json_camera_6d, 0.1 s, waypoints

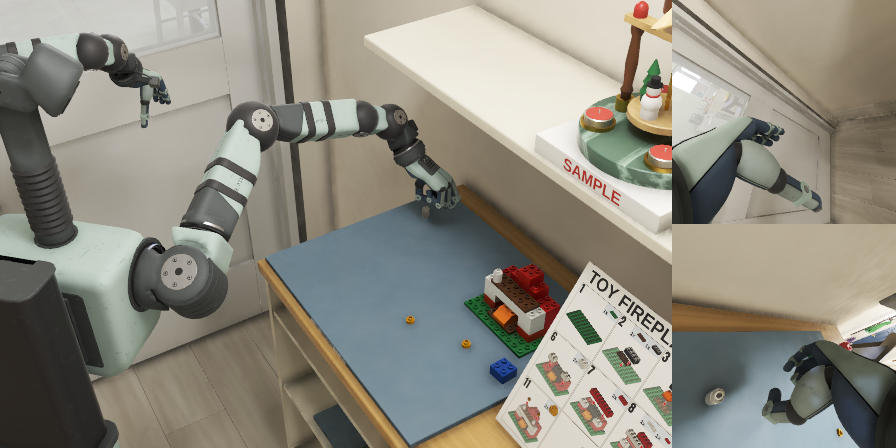R 202 -36 1661, 6 80 60, 85 28 -45, 17, tips 14 19 91, 14 60 92, 5 37 62, -8 34 55. L -374 -233 1707, 5 79 60, -28 59 -76, 81, tips 13 10 103, 18 -89 104, 3 -89 105, -11 -90 102. Base. Camera 1063, -5 -79 -61
{"right": {"position": [0.202, -0.036, 1.661], "rotation": [0.529, -0.534, 0.660, 0.847, 0.280, -0.452], "gripper": 0.017, "thumb": [0.014, 0.019, 0.091], "index": [0.014, 0.060, 0.092], "middle": [0.005, 0.037, 0.062], "ring": [-0.008, 0.034, 0.055]}, "left": {"position": [-0.374, -0.233, 1.707], "rotation": [0.959, 0.132, -0.251, -0.280, 0.592, -0.756], "gripper": 0.081, "thumb": [0.013, 0.010, 0.103], "index": [0.018, -0.089, 0.104], "middle": [0.003, -0.089, 0.105], "ring": [-0.011, -0.090, 0.102]}, "base": [0.000, 0.000, 0.000]}

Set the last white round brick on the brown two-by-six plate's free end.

{"right": {"position": [0.191, -0.052, 1.700], "rotation": [0.348, -0.583, 0.734, 0.936, 0.168, -0.311], "gripper": 0.017, "thumb": [0.013, 0.019, 0.091], "index": [0.014, 0.060, 0.092], "middle": [0.005, 0.037, 0.061], "ring": [-0.008, 0.034, 0.055]}, "left": {"position": [-0.374, -0.233, 1.707], "rotation": [0.959, 0.131, -0.252, -0.280, 0.593, -0.755], "gripper": 0.081, "thumb": [0.013, 0.010, 0.103], "index": [0.018, -0.089, 0.104], "middle": [0.003, -0.089, 0.105], "ring": [-0.011, -0.090, 0.102]}, "base": [0.000, 0.000, 0.001]}
